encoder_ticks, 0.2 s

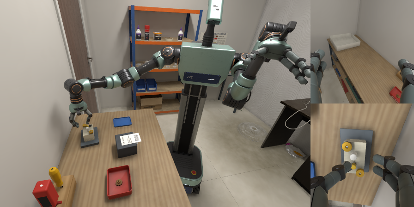R joints 41 51 49 37 -100 19, 490 -668 145, 1 -1 -100, 64 -77 1, 38, tips 0 -28 146, 12 27 147, -12 27 147. L joints 63 -16 113 -2 -104 90, 635 116 606, 92 -24 -31, -21 -97 12, 126, tips 0 75 145, 12 -74 147, -12 -74 147. Torso joints 752. Base. Camera 1101 -140 724, -84 -14 -52, -19 98 5
2512,2628,2608,2465,912,2266,38,0,-28,146,12,27,147,-12,27,147,2767,1867,3329,2028,862,3070,126,0,75,145,12,-74,147,-12,-74,147,752,0,0,2048

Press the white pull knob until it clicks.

2454,2689,2705,2551,865,2312,69,0,-44,146,12,43,147,-12,43,147,2767,1866,3330,2026,861,3069,126,0,75,145,12,-74,147,-12,-74,147,752,0,0,2048
